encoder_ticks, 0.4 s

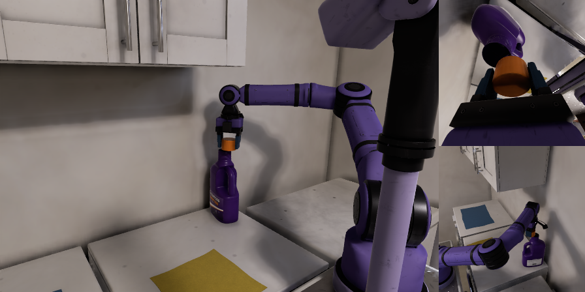R joints -128 -65 -89 95 -65 88 -85, 857 -121 314, 1 1 -100, -79 -62 -1, 56. Camera -30 569 584, 79 -57 -24, -59 -81 1
590,1306,1033,3129,1304,3046,1079,56

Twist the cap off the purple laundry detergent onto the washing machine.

663,1329,1035,3326,1311,2961,1333,46
